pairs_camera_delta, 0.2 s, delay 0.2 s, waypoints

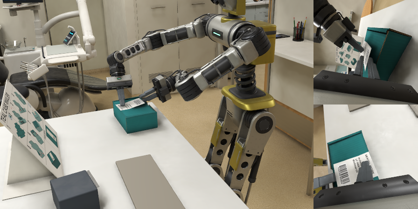R -151 -5 1583, 17 96 -24, -97 13 -20, 0. L -62 -27 1613, -87 45 -21, 32 84 45, 13. Base. Camera 1502, -5 -93 -36

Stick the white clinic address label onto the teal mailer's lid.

R: position x=+1 y=+10 z=+4 rotation rx=+0.7 ry=+0.4 rz=-0.3 grip=+1 | L: position x=-1 y=+1 z=-1 rotation rx=-0.3 ry=+0.0 rz=+0.1 | base forward=+0 left=+0 turn_left=+0.0
